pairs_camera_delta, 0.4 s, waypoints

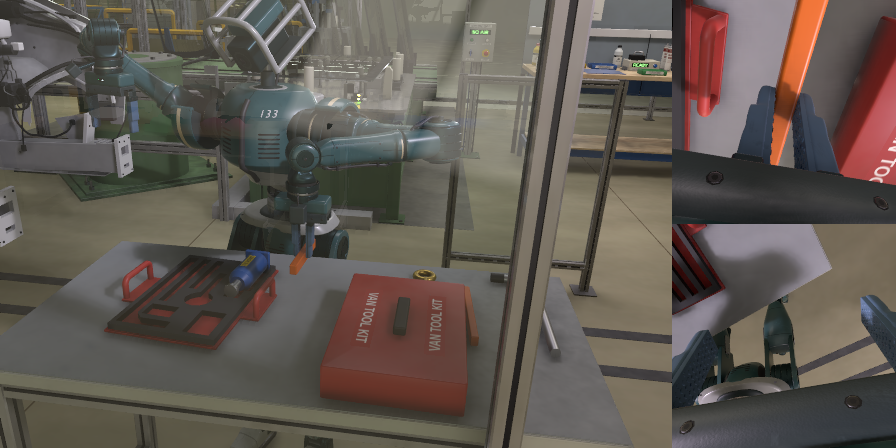R -526 -236 1407, -2 93 36, -89 -18 41, 110. L -69 56 1250, -1 93 36, 98 9 -20, 15. Base. Camera 641, 2 -93 -36

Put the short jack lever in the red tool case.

R: position x=+0 y=+0 z=+0 | L: position x=-133 y=-26 z=+57 rotation rx=-0.4 ry=+0.8 rz=+0.7 grip=-15
